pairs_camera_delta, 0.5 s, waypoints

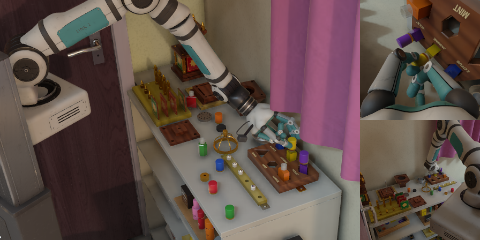R 327 67 1713, 75 66 -1, 30 -33 89, 20, tips 0 -16 146, -21 7 87, -9 -14 112, -12 18 149, -39 -13 146. Base. Camera 1115, -8 -83 -55

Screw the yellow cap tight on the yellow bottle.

position x=+2 y=-2 z=+3 rotation rx=+2.6 ry=+20.4 rz=+15.1 grip=-15 thumb thumb_x=+0 thumb_y=+14 thumb_z=-8 index index_x=+1 index_y=-1 index_z=+6 middle middle_x=-2 middle_y=-2 middle_z=-7 ring ring_x=+10 ring_y=-18 ring_z=-11 little little_x=+0 little_y=+0 little_z=+0 | base forward=+0 left=+0 turn_left=+0.0
